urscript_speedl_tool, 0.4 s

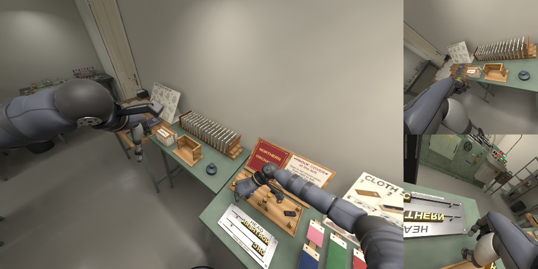R 204 697 311, 0 100 -1, -98 0 -22, 14, tips 15 26 124, 15 68 126, 7 43 74, -10 40 66, -21 39 59. L -182 297 307, 0 100 0, 10 0 -100, 96, tips 15 12 123, 21 -106 124, 4 -106 125, -13 -107 122, -28 -104 102. Base. Camera 1617, 0 65 76, 100 0 0

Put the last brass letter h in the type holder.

speedl(in_tool([-0.224, -0.019, 0.005, 0.01, 0.01, 0.75]), a=5) # right
rq_move(218) # right
set_thumb([0.000, 0.000, 0.000]) # right
set_index([0.000, 0.000, 0.000]) # right
set_middle([0.000, 0.000, 0.000]) # right
set_ring([0.000, 0.000, 0.000]) # right
set_little([0.000, 0.000, 0.000]) # right
speedl(in_tool([0.000, 0.000, 0.000, 0.00, 0.00, 0.00]), a=5) # left
rq_move(0) # left
set_thumb([0.000, 0.000, 0.000]) # left
set_index([0.000, 0.000, 0.000]) # left
set_middle([0.000, 0.000, 0.000]) # left
set_ring([0.000, 0.000, 0.000]) # left
set_little([0.000, 0.000, 0.000]) # left
set_base([0.000, 0.000, 0.000])
